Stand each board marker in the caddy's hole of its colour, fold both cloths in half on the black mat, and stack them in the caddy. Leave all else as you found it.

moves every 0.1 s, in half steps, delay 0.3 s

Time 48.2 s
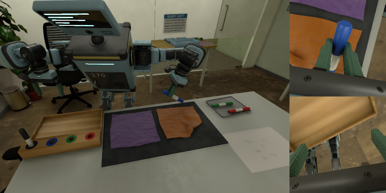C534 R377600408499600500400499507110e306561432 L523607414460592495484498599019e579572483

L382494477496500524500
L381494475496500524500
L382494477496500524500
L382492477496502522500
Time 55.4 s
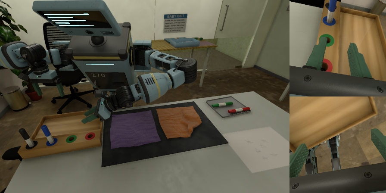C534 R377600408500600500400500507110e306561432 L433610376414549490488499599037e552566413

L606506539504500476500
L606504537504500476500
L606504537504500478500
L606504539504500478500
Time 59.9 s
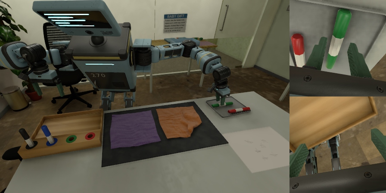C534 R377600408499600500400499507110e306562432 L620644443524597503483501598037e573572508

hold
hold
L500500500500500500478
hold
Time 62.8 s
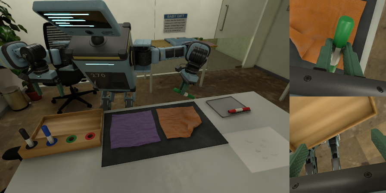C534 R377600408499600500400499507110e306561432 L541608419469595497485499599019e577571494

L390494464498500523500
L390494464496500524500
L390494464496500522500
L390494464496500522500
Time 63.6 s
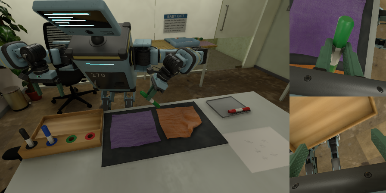C534 R377600408499600500400499507110e306561433 L494605404442581494486498599019e579571463

L390494462496500522500e471506409
L392498463496500522500
L392502461496500522500
L392508461495500520500
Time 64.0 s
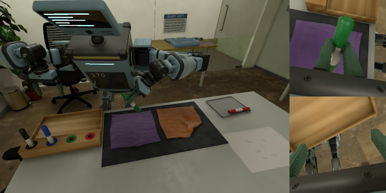C534 R377600408499600500400499507110e306561432 L470604397430571493487498599019e573573443

L394514463495500520500
L397514464495500520500e444520426
L406514466497498518500
L429510474495498514500
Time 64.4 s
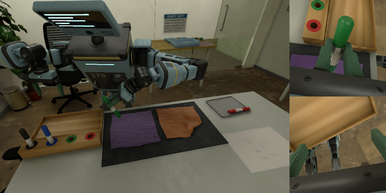C534 R377600407499600500400499507110e306561432 L447605389420560492489499599019e562577424

L453508482497500511500
L478504489
hold
hold
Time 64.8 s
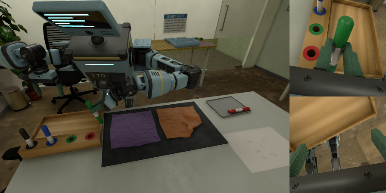C534 R377600407499600500400499507110e306561432 L431607384414551491489499599019e552581414

hold
L489500491499500504500
L473498478498500509500
L450496462498500515500
L434494450498500523500
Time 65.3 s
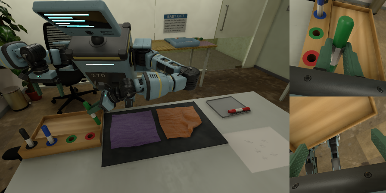C534 R377600408499600500400499507110e306561432 L430607384414550490489499599019e551582413

L426494444497500528500
L426494444495500526500
L442502454496500522500
L460510467498500515500
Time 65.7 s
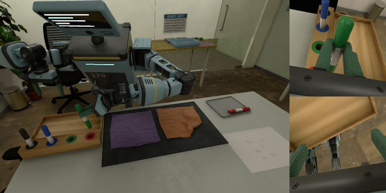C534 R377600408499600500400499507110e306561432 L419606375408538490489499599019e541590406

L480518481498500509500
L492524494
L498524501
L501520504
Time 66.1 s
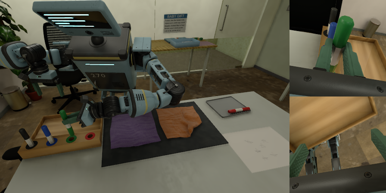C534 R377600407499600500400499507110e306561432 L408607366403524490490500599019e531600404

L501518504
L499518504e501502502
L499522502
L500526500
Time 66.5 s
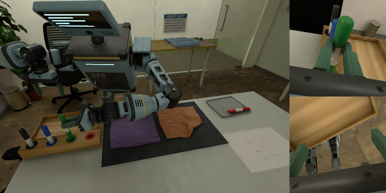C534 R377600408499600500400499507110e306561432 L407612366403523490490500599019e531603405

L502532499
L502534499
L500528500
L498518501
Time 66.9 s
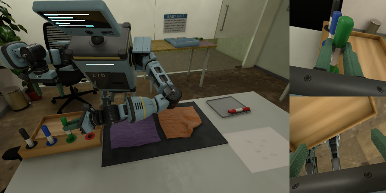C534 R377600408499600500400499507110e306561432 L407617367403523490490500599019e530606406

L499508498
hold
L500500500
hold
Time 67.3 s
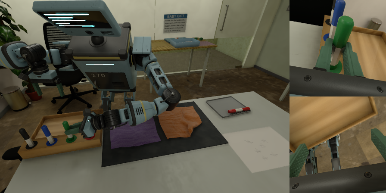C534 R377600408499600500400499507110e306561432 L407622366403523490490500599019e529609407

L500500500500500500523
L500500500
hold
hold
L502498501
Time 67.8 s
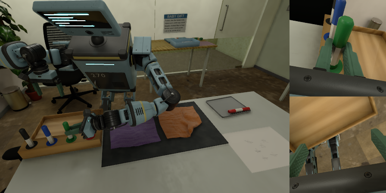C534 R377600408499600500400499507110e306561432 L407622366403523490490500599029e529610407

L513494501
L525488501501500498500
L547478506502500493500
L569470510502500491500
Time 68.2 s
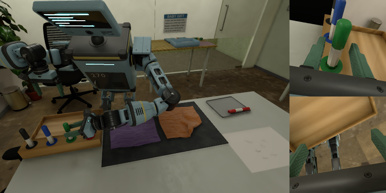C534 R377600408499600500400499507110e306561432 L407622367403523490490500599042e530609408

L585468516501500487500
L595470522502500485500e577444533
L601472526503500481500
L604476530505500480489
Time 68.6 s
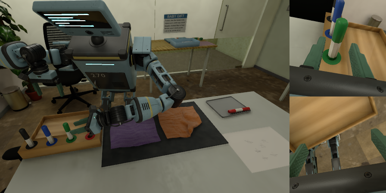C534 R377600407499600500400500507110e306561433 L419617368405528490489499599042e542602411

L604478530502500479500
L605482529502500479500
L606490531504500478500
L608498532504500478500
